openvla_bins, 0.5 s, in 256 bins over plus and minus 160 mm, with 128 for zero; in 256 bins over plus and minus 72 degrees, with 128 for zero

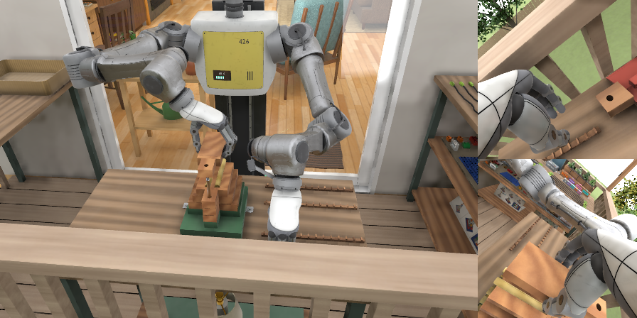R -68 -29 969, 3 82 57, 99 4 -10, 54, tips 13 14 134, 25 84 135, 7 84 136, -11 85 131. L 91 206 875, 3 76 65, 12 -65 75, 28, tips 15 -29 134, 26 -72 136, 7 -73 136, -11 -43 71. Base. Camera 1574, -3 -82 -57

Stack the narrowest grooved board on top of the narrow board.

128 136 134 127 127 128 96 128 128 128 128 128 128 128 128 128 128 128 128 128 128 128 128 128 128 68 128 128 128 128 128 128 128 128 128 128 128 128 128 128 128
